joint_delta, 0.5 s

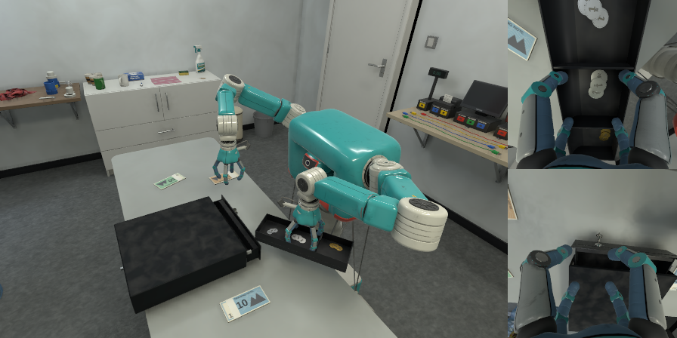R joints 115 48 -92 101 115 -79 16, 443 -107 198, 0 0 -100, 57 82 1, 71, tips 0 -46 123, 38 0 124, 0 38 124, -38 0 124. L joints 94 78 -77 138 -78 82 -17, 323 241 143, 0 0 -100, -11 -99 0, 97, tips 0 56 124, 53 0 125, 0 -54 125, -55 0 125. Torso joints 329. Base. Camera 780 798 824, -37 -77 -52, -90 43 2

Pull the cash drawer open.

R438468452500433579582486t500510500i497500500m500497500r503500500 L516496477488500492835530t500528491i520500495m500480495r481500495 T501 B500500500
